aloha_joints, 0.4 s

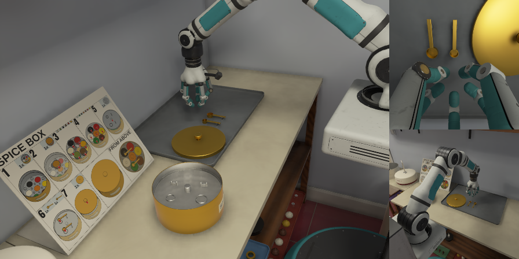R joints 0 47 80 1 53 -44, 692 4 95, 0 1 -100, 73 69 0, 34, tips 0 -25 147, 24 -7 147, 15 20 147, -15 21 147, -23 -7 147. Torso joints 658. Base. Camera 1 960 708, 51 -68 -53, -83 -55 -9
[-0.001, 0.812, 1.403, 0.011, 0.925, -0.760, 0.21, 0.000, -0.025, 0.147, 0.024, -0.007, 0.147, 0.015, 0.020, 0.147, -0.015, 0.021, 0.147, -0.023, -0.007, 0.147, 0.658, 0.000, 0.000, 0.000]

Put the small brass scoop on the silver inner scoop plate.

[-0.001, 0.813, 1.430, 0.009, 0.895, -0.758, 0.21, 0.000, -0.025, 0.147, 0.024, -0.007, 0.147, 0.015, 0.020, 0.147, -0.015, 0.021, 0.147, -0.023, -0.007, 0.147, 0.658, 0.000, 0.000, 0.000]
